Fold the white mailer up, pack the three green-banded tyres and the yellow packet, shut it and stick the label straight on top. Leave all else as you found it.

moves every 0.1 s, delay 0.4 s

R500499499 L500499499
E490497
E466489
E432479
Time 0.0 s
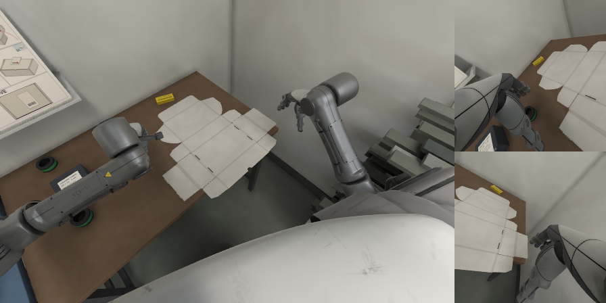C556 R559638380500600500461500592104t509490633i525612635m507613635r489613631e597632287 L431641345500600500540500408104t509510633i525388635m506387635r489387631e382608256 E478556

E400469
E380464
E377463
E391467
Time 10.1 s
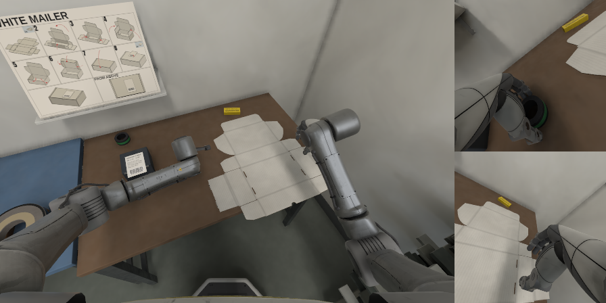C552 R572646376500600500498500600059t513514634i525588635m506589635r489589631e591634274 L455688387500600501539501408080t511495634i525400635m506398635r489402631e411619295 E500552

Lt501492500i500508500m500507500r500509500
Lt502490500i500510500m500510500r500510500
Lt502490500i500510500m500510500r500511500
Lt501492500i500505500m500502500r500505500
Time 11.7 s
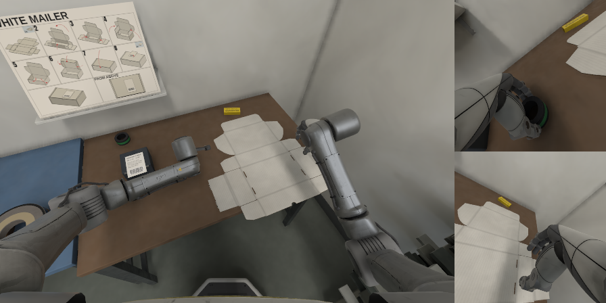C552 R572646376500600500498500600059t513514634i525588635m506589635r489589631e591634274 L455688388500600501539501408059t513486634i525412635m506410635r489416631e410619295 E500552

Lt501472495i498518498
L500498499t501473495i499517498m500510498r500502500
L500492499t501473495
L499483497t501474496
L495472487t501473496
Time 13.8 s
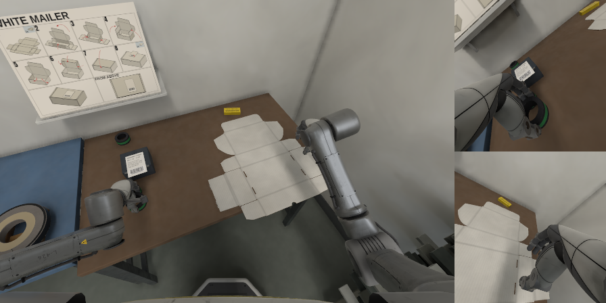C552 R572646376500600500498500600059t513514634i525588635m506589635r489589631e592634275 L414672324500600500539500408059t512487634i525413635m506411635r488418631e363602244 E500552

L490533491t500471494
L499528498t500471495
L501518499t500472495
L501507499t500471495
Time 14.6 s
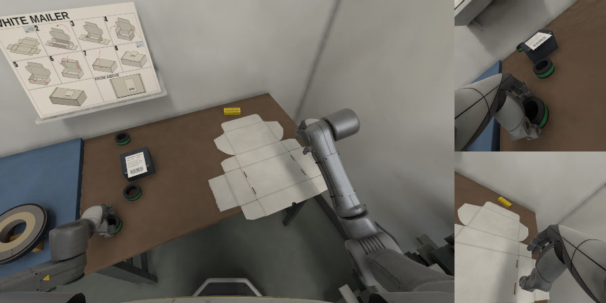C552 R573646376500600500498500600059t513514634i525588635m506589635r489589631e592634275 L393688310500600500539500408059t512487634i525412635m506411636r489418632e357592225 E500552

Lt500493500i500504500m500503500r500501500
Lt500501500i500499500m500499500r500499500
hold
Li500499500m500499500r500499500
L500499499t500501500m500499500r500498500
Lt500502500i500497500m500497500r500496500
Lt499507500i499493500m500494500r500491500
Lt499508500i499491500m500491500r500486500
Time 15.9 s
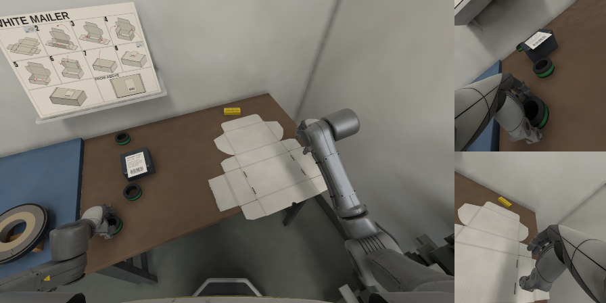C552 R572646376500600500498500600059t513514634i525588635m506589635r489589631e592634275 L393688310500600500540500408073t511493634i525405636m506404636r489409632e357593225 E500552

hold
hold
L501497499
L501491499
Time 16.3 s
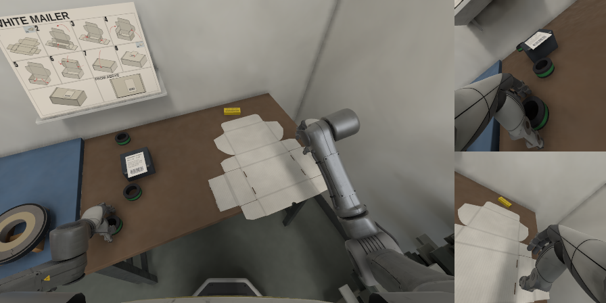C552 R572646376500600500498500600059t513513634i525588635m506589635r489589631e592634275 L393688310500600500540500408096t510505634i525392636m506392636r489393632e357593225 E500552

L501482499
L501467499e488474506
L502453500e485463509
L511447505500501500500
L523449510500502500500
L539463517499504500500
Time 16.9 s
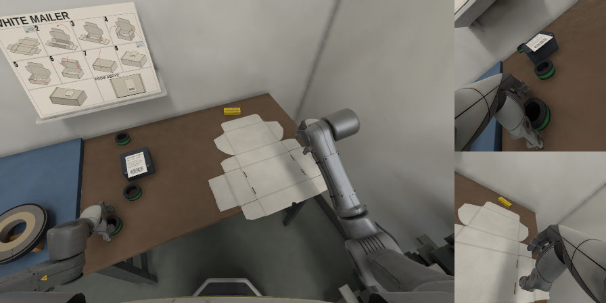C552 R573646376500600500498500600059t513514634i525588635m506589635r489589631e592634275 L393684310500600500540500408097t509506634i525392636m506393635r489392632e356590224 E500552

L552477523499505500500e511531535
L559488527500506500500e519545542
L560491528500506500500e525547546
L560492528500506500500e531545549
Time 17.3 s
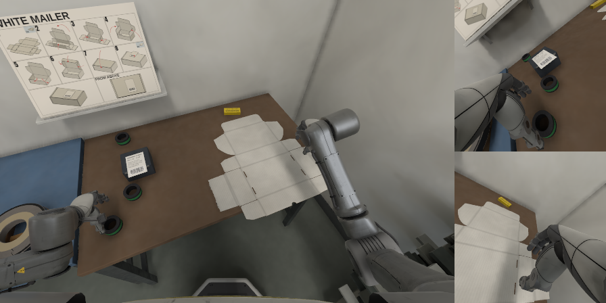C552 R573646376500600500498500600059t513514634i525588635m506589635r489589631e592634275 L397664312500600501538501408097t509505634i525392636m506393635r489392632e351578229 E500552

L561491527500506500500e535541550
L560492527500506500500e539535551
L560492527500506500500e542530551
L560492527500505500500e545525550
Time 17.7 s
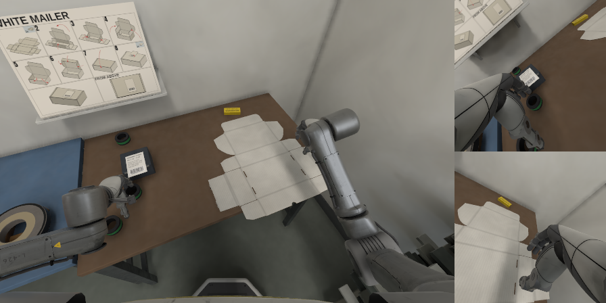C552 R572646376500600500498500600059t513514634i525588635m506589635r489589631e592634275 L420657323500600500531500405097t509505634i525392636m506393635r489392632e358594245 E500552

L559492527500505500500e546518548
L555493525501505500500e544512543
L548493522501505499500e539508536
L535495515500504499500e529504525
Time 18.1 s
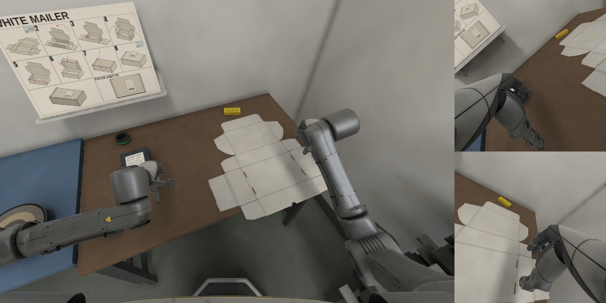C552 R572646376500600500498500600059t513513634i525588635m506589635r489589631e592634275 L444655336500600500523500403097t509505634i525392636m506393635r489392632e373609266 E500552

L522496509e518502515
L510497503
L502499500
hold
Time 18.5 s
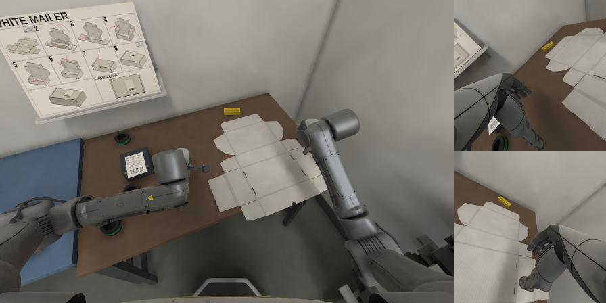C552 R572646376500600500498500600059t513514634i525588635m506589635r489589631e591635274 L465652346500600500517500401097t509505634i525392636m506393635r489392632e391615285 E500552

hold
B500499501
B500495509
B500487524
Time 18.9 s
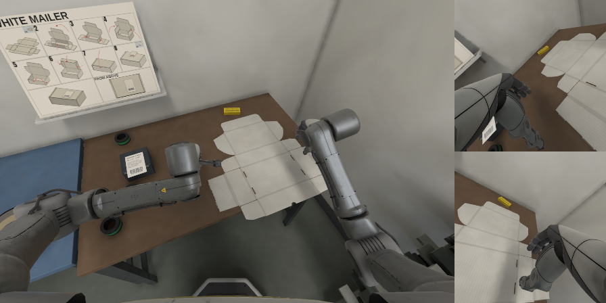C552 R572646376500600500498500600059t513514634i525588635m506589635r489589631e591634274 L473651349500600499515499401097t509505634i525392636m506393635r489392632e396616289 E500552

B501477540
B502469554
B502464563
B502461568
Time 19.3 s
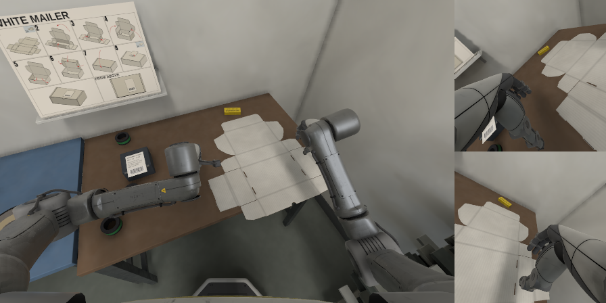C552 R573646376500600500498500600059t513513634i525588635m506589635r489589631e592634274 L473651350500600500515500401097t509505634i525392636m506393635r489392632e397616289 E500552

B502461569
B502464564
B502470555
B501477541
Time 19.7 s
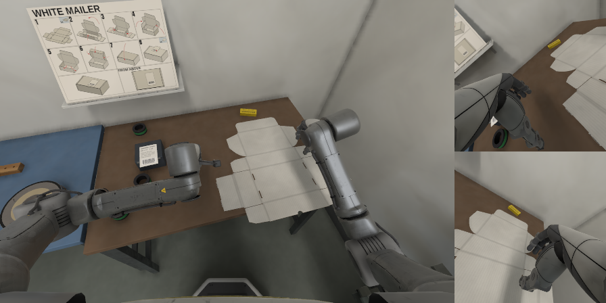C552 R573646376500600500498500600059t513513634i525588635m506589635r489589631e592634275 L473651350500600500515500401097t509505634i525392636m506393635r489392632e397616289 E500552

B500486525
hold
hold
hold
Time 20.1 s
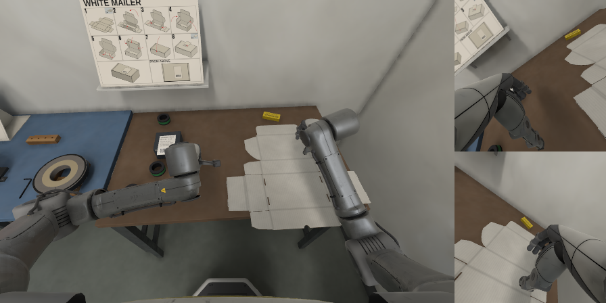C552 R572646376500600500498500600059t513513634i525588635m506589635r489589631e591634275 L473651350500600500515500401097t509505634i525392636m506393635r489392632e396616289 E500552

hold
hold
hold
R499498500
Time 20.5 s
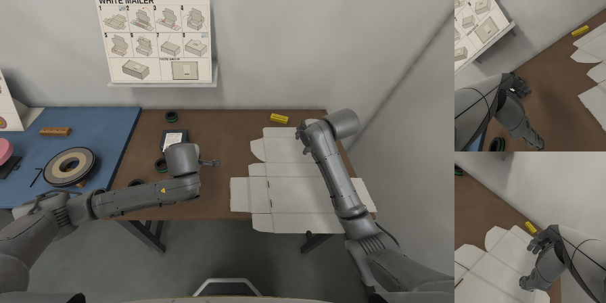C552 R572646376500600500498500600059t513513634i525588635m506589635r489589631e591634274 L473651350500600500515500401097t509505634i525392636m506393635r489392632e396616289 E500552

R495496504502500499500e502497505
R491493509504499499500e506494508
R487490515505499498500e509491512
R482487520507499498500e512487516
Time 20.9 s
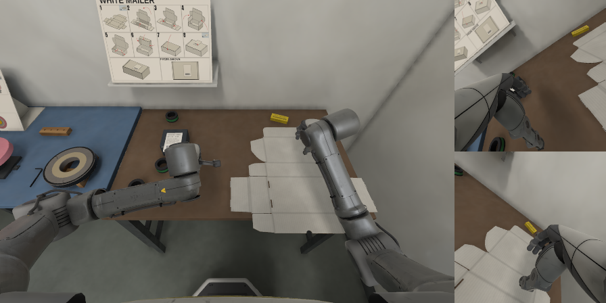C552 R572646376500600500498500600059t513513634i525588635m506589635r489589631e591634274 L473651350500600500515500401097t509505634i525392636m506393635r489392632e396616289 E500552

R477486523510498498500e516484519
R472485525511497498500e519480521
R470486525512496498500e521476523
R469488524513494499500e523471524
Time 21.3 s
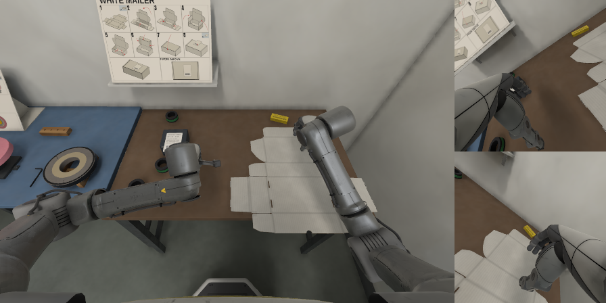C552 R570644379501600503497497600059t513513634i525588635m506589635r489589631e594632277 L473651350500600500515500401097t509505634i525392636m506393635r489392632e397616289 E500552

R470493521512493499500e525468523
R474498517511492500500e527463523
R481504513510491500500e529459522
R490511508507491501500e530455520
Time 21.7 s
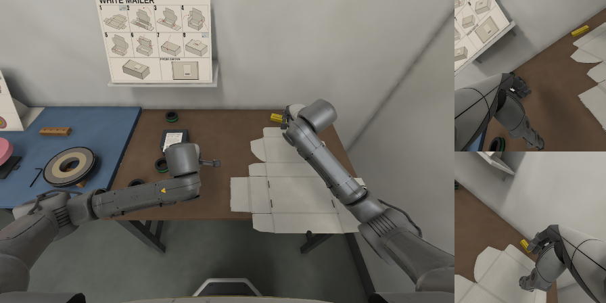C552 R559639390504598517494483598059t513513634i525588635m506589635r489589631e601624286 L473651350500600500515500401097t509505634i525392636m506393635r489392632e396616289 E500552

R502518503504491501500e529452517
R515523498501491501500e529449513
R530527493497492500500e528448509
R546528489493494500500e527448504
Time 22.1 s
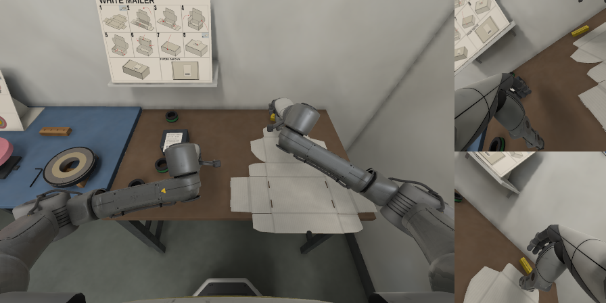C552 R546637400504594535482466592059t513513634i525588635m506589635r489589631e612609296 L473651349500600500515500401097t509505634i525392636m506393635r489392632e396616288 E500552

R560528484490497501500e526448500
R570525479488500501500e524449496
R578521474486503500500e522451492
R583516469485506500500e519453490
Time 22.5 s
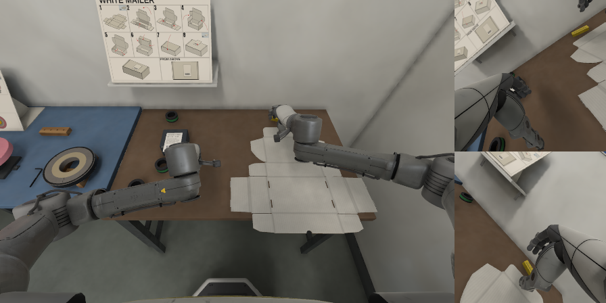C552 R549645401500592538472463589059t513513634i525588635m506589635r489589631e624589301 L473651349500600500515500401097t509505634i525392636m506393635r489392632e396616288 E500552

R584511465485509500500e516458490
R580506463485510500500e514462487
R574503461486511500500e512467486
R566500462488511500500e509472489
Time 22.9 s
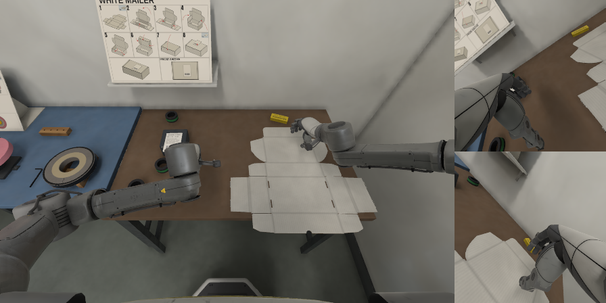C552 R579658392500597523470478593059t513513634i525588635m506589635r489589631e634568299 L473651349500600500515500401097t509505634i525392636m506393635r489392632e396616288 E500552

R556499465489510500500
R544497470491509500500
R532498476493507500500
R520498484495505500500
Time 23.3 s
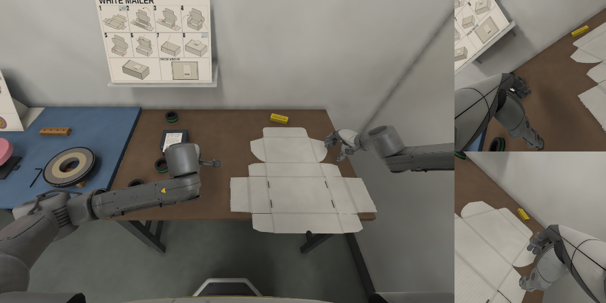C552 R609662379501600505482495598059t513513634i525588635m506589635r489589631e642553292 L473651349500600500515500401097t509505634i525392636m506393635r489392632e396616288 E500552

R509498492
R502498497
hold
hold
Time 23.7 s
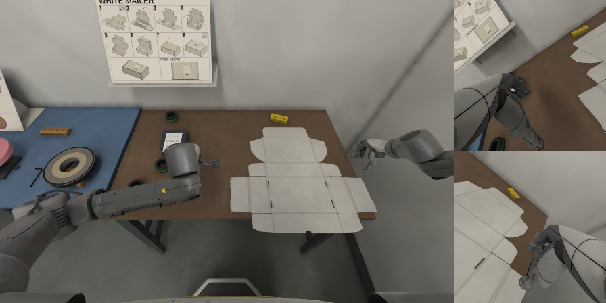C552 R633662365500600490496510599059t513513634i525588635m506589635r489589631e645545287 L473651350500600500515500401097t509505634i525392636m506393635r489392632e396616289 E500552

hold
hold
R498498498
hold
R498499499
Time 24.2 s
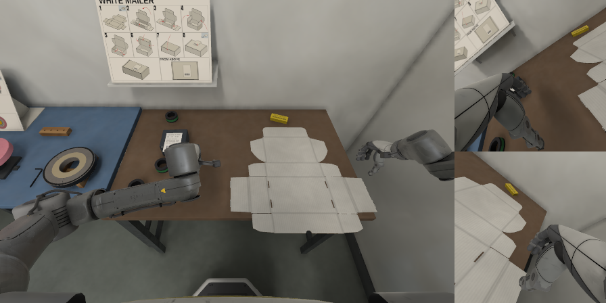C552 R636662363500599488499512599059t513513634i525588635m506589635r489589631e645543287 L473651350500600500515500401097t509505634i525392636m506393635r489392632e396616288 E500552

hold
hold
hold
R499498499 L504500499500501499500
L514502501499502498500e508496512
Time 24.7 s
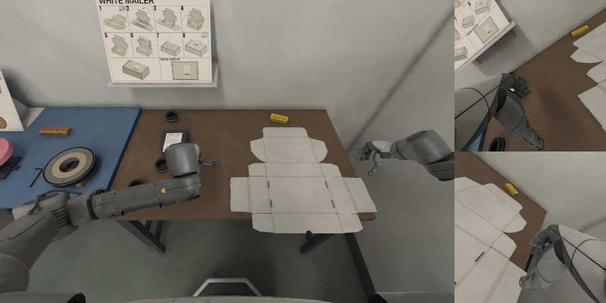C552 R635662363500599488499512599059t513513634i525588635m506589635r489589631e645543287 L473651350500600500515500401097t509505634i525392636m506393635r489392632e396616288 E500552

L529504503498504497500e514490524
L543507504497506496500e522483533
L553509503496507496500e528477540
L557510502495508497500e534471545
L555511502495507498500e538465546
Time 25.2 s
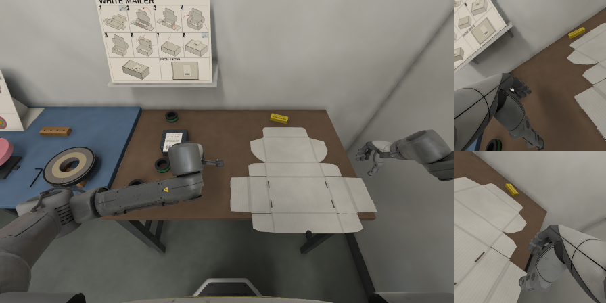C552 R635662363500599488499512599059t513513634i525588635m506589635r489589631e645543287 L476652350502600499513499401097t509505634i525392636m506393635r489392632e397615290 E500552

L550511503495506499500e541458544
L541510506496503500500e542454540
L530508509497501501500e541452535
L520505513499499503500e537454528
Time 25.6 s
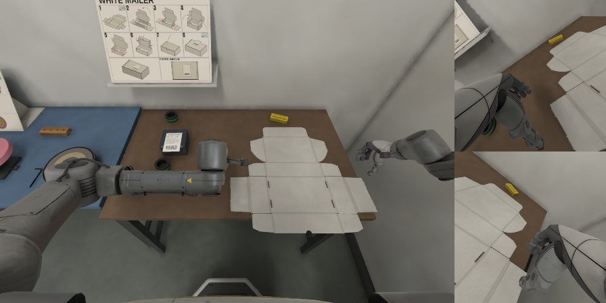C552 R635662363500599488499512599059t513513634i525588635m506589635r489589631e645543287 L500657352506600492502492400097t509505634i525392636m506393635r489392632e408606306 E500552

L512501515500498503500e533460521
L507499514501498502500e527467515
L503498511501498501500e519477509
L500498506501499501500e511488504
